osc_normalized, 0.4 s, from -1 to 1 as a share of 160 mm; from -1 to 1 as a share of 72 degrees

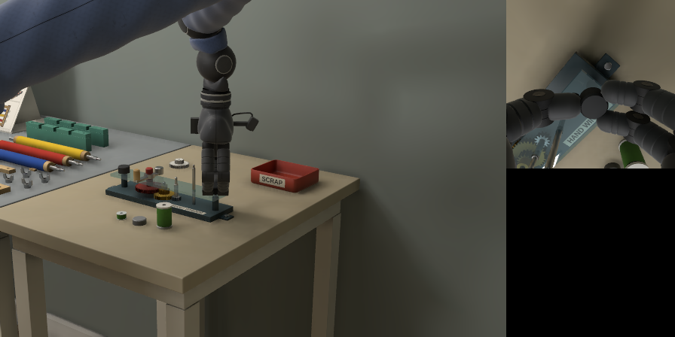R 711 -238 52, -1 0 -100, -70 -72 0, 14, tips 0 -19 158, 15 18 160, -15 17 159. Base. Camera -244 -1187 506, 72 64 -29, 67 -74 2

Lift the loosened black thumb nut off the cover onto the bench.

[-0.002, -0.002, 0.018, -0.002, -0.003, 0.370, 0.99, 0.000, 0.000, 0.000, 0.000, 0.000, 0.000, 0.000, 0.000, 0.000, 0.000, 0.000, 0.000]
